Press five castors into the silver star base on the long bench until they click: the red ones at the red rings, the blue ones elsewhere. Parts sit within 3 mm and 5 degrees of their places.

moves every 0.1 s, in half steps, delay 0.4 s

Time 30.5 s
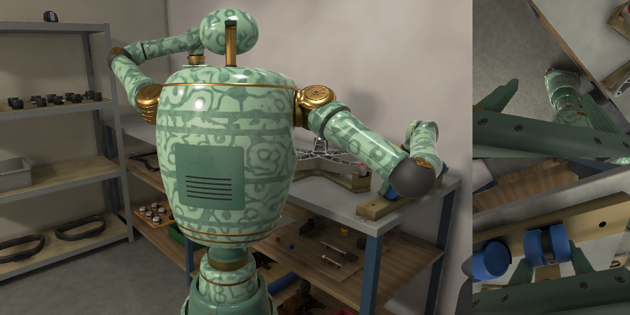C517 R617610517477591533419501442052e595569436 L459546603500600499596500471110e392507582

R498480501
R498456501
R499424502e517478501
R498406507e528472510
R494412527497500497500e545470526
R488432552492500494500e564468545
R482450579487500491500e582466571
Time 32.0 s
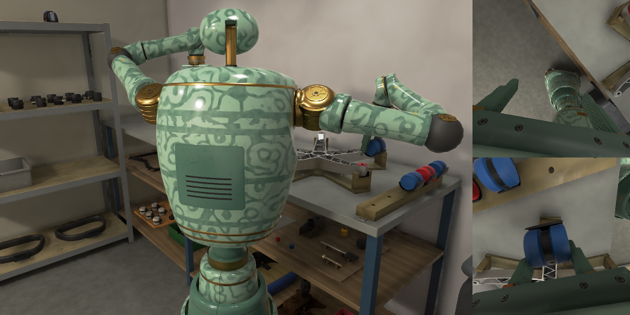C517 R607582544488598517419500442052e623550463 L459546603499600499596500471110e392507582

R397496548485500492500e474424642
R390496529485500492500e461436633
R387494513484500490500
R383494500484500490500
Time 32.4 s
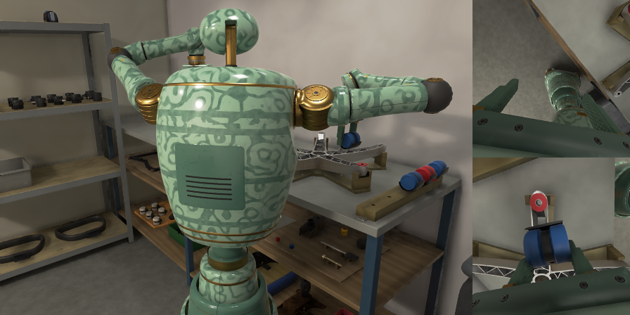C517 R592581561497600506419501442052e630531492 L459546603499600499596500471110e392507582

R383494494484500490500
R384494489484500490500
R385494487484500490500
R391498485485500492500
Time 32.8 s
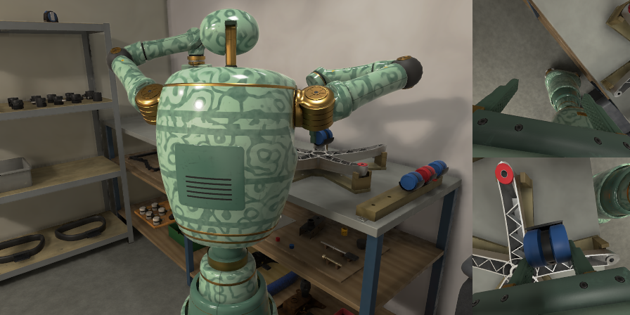C517 R570581567505600494419501442052e623517520 L459546603499600499596500471110e392507582

R402504486486500494500
R430516490488500495500
R458528494493500498500
R484522496
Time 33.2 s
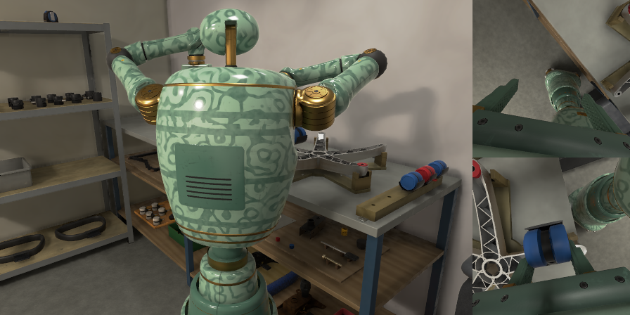C517 R547579565514598483419501442052e606512544 L459546603499600499596500471110e392507582

R498508499498500501500
hold
R499498498
hold
